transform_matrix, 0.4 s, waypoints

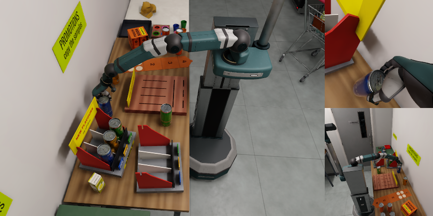R 229 -737 1035, -3 12 -99, 21 -97 -13, 43, tips 13 7 124, 16 84 125, 6 45 63. Base. Camera 1112 -312 2110, -62 -5 -78, -7 100 -1
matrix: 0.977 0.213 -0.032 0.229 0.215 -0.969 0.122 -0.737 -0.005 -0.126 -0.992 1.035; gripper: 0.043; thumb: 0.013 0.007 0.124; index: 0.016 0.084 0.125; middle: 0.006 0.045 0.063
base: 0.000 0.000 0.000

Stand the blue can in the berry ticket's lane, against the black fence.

matrix: 0.968 -0.129 0.217 0.227 -0.155 -0.982 0.105 -0.736 0.200 -0.135 -0.970 1.028; gripper: 0.028; thumb: 0.019 0.025 0.123; index: 0.017 0.067 0.124
base: 0.000 0.000 -0.001
